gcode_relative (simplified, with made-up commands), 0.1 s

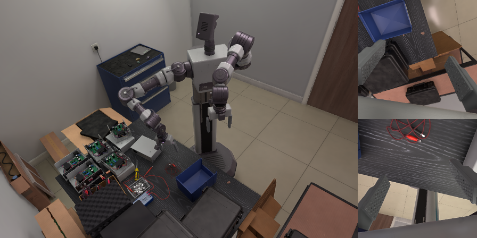R 330 -361 893, -1 19 -98, -45 -88 -16, 104. L 508 -80 1206, 0 0 -100, 0 100 0, 104. Camera 1339 -362 2102, -73 7 -68, 18 98 -9

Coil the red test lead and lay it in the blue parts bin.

T1 G91 G1 X3.8 Y2.2 Z-1.9 A-1.3 B-0.9 C7.4 S104.0
T2 G91 G1 X0.0 Y-0.1 Z0.0
